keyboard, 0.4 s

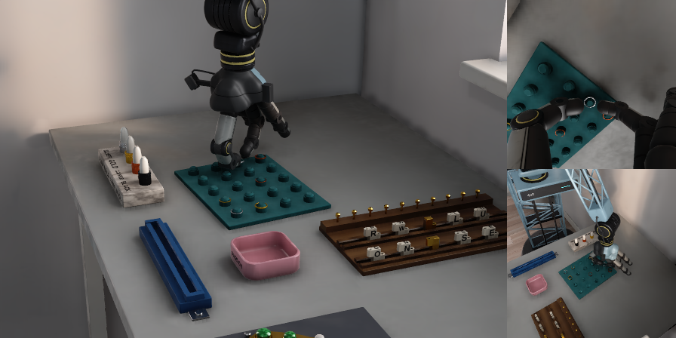R -22 590 1411, 2 100 3, 45 -4 89, 20, tips 0 -24 158, 30 124 157, 0 19 160, -30 125 157. Base. Camera 1390, 0 40 92, 100 0 0

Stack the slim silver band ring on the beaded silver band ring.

> x12 thumb 0 4 -1 middle 0 -6 0
